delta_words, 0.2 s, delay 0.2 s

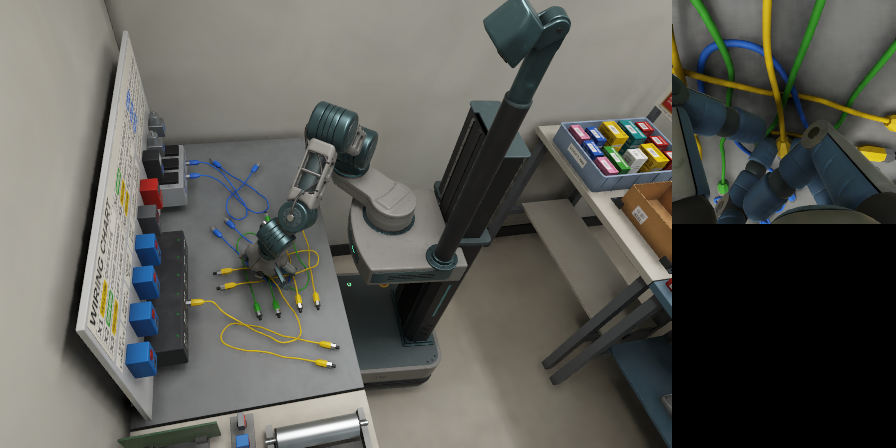R -108 1082 718, -19 94 30, -95 -25 17, 33, tips 0 -31 128, -24 0 98, 0 21 154, -21 0 155. Base. Camera 1916, 7 77 63, 100 -10 0

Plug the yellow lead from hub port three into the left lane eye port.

R down 4 near 1 tipaway 3 tipleft 2 close 15t500500500i500500500m500489495r511500494 B500500500
